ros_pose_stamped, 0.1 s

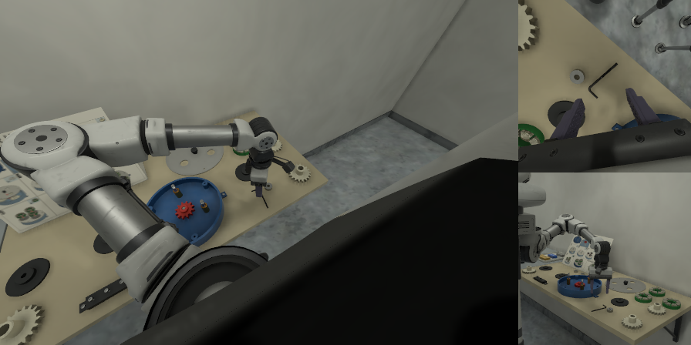R 531 -197 100, 0 1 -100, -81 58 0, 66. Base. Camera 236 -35 603, 54 -29 -79, -47 -88 0
pose: {position: {x: 0.5311, y: -0.1973, z: 0.0996}, orientation: {x: -0.458, y: 0.889, z: 0.003, w: 0.001}}
gripper: {position: 0.0664}
base: {forward: 0.0000, left: 0.0000, turn_left: 0.000}

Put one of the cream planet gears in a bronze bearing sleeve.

pose: {position: {x: 0.5369, y: -0.2524, z: 0.0986}, orientation: {x: -0.457, y: 0.889, z: 0.001, w: 0.001}}
